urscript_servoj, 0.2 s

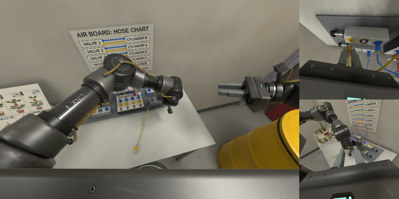R joints 79 93 -85 131 -16 29 77, 408 -286 343, 33 90 -27, 94 -34 0, 28. L joints 87 -19 -116 75 -69 -41 5, 587 -100 92, 70 -1 -71, 2 100 0, 14. Torso joints 781. Base. Head 0 53. Camera 124 0 649, 61 0 -80, 0 -100 0
servoj([1.3791, 1.6178, -1.4749, 2.2869, -0.2733, 0.5127, 1.3461]) # right
rq_move(191) # right
servoj([1.5181, -0.3320, -2.0274, 1.3027, -1.2011, -0.7120, 0.0958]) # left
rq_move(224) # left
set_torso([0.781])
set_base([0.000, 0.000, 0.0000])
set_head([0.0017, 0.9192])

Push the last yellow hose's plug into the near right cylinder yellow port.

servoj([1.3805, 1.6184, -1.4735, 2.2872, -0.2742, 0.5139, 1.3479]) # right
servoj([1.5068, -0.3277, -2.0185, 1.2983, -1.1995, -0.7255, 0.0841]) # left
rq_move(255) # left
set_base([0.000, 0.000, 0.0001])
